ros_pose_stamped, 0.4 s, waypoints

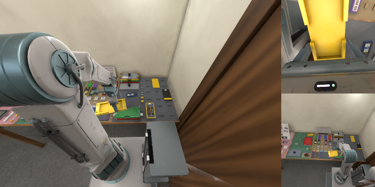R 87 -320 166, 0 -1 -100, 21 -98 1, 91. Base. Head -91 47. Camera -77 70 704, -1 -68 -74, -100 2 0
pose: {position: {x: 0.0867, y: -0.3199, z: 0.1658}, orientation: {x: 0.995, y: 0.103, z: 0.000, w: 0.003}}
gripper: {position: 0.0914}
base: {forward: 0.0000, left: 0.0000, turn_left: 0.000}
head: {pan: -1.591, tilt: 0.827}

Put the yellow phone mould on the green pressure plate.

pose: {position: {x: 0.0178, y: -0.3337, z: 0.1606}, orientation: {x: 1.000, y: 0.006, z: 0.001, w: 0.002}}
gripper: {position: 0.0830}
base: {forward: -0.0001, left: 0.0000, turn_left: -0.001}
head: {pan: -1.590, tilt: 0.827}
